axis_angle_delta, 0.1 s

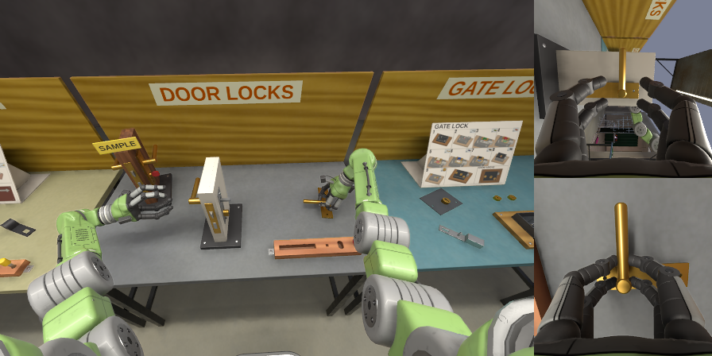R 650 -274 44, 4 34 -94, 99 -13 0, 8, tips 18 -12 145, 18 12 146, -18 15 146, -18 -15 145. L 570 314 207, 34 -94 0, 0 0 100, 46, tips 19 31 147, 18 -31 147, -18 -31 146, -18 30 146. Base. Head -3 45. Camera 114 -4 747, 70 -3 -71, -5 -100 0

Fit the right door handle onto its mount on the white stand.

right position: 0.0 0.0 0.6; rotation: 0.69 -0.08 -0.72 0.3; gripper: 0.0; thumb: 0.0 3.9 -2.9; index: 0.0 -5.2 -4.9; middle: 0.0 -5.3 -4.6; ring: 0.0 5.2 -4.6
left position: 0.0 0.0 0.0; gripper: 4.6; thumb: 0.0 0.0 0.0; index: 0.0 0.0 0.0; middle: 0.0 0.1 0.0; ring: 0.0 0.0 0.0
base: 0.0 0.0 0.0
